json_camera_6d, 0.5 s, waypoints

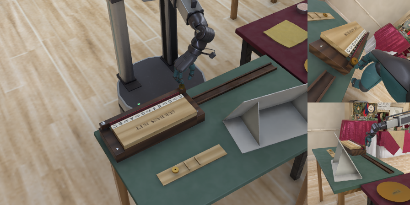R 142 -104 1820, 6 70 72, -87 39 -30, 32, tips 15 23 122, 23 66 122, 6 73 123, -9 31 78, -18 32 70. Base. Camera 1334, -7 -70 -71
{"arm": {"position": [0.142, -0.104, 1.820], "rotation": [0.484, 0.606, -0.632, -0.873, 0.385, -0.299], "gripper": 0.032, "thumb": [0.015, 0.023, 0.122], "index": [0.023, 0.066, 0.122], "middle": [0.006, 0.073, 0.123], "ring": [-0.009, 0.031, 0.078], "little": [-0.018, 0.032, 0.070]}, "base": [0.000, 0.000, 0.000]}

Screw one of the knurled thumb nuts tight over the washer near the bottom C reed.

{"arm": {"position": [0.166, -0.090, 1.803], "rotation": [0.490, 0.601, -0.631, -0.869, 0.391, -0.303], "gripper": 0.034, "thumb": [0.014, 0.023, 0.122], "index": [0.024, 0.071, 0.123], "middle": [0.006, 0.073, 0.123], "ring": [-0.009, 0.031, 0.078], "little": [-0.018, 0.033, 0.070]}, "base": [0.000, 0.000, 0.000]}
